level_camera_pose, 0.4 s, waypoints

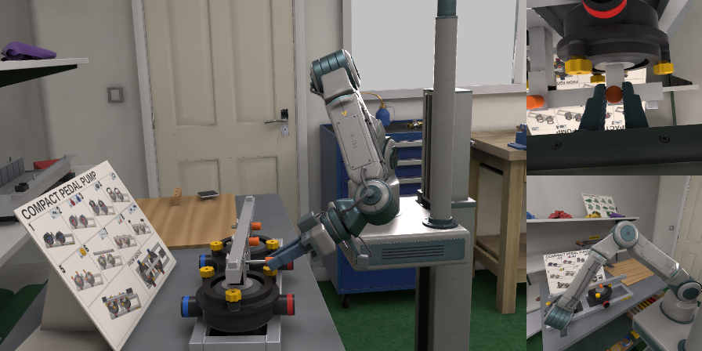R 5 396 996, -87 50 4, -5 0 -100, 17. Base. Camera 1399, -1 22 98, 100 4 0
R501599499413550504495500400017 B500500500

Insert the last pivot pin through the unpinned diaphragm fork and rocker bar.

R497599499413550504495500400000
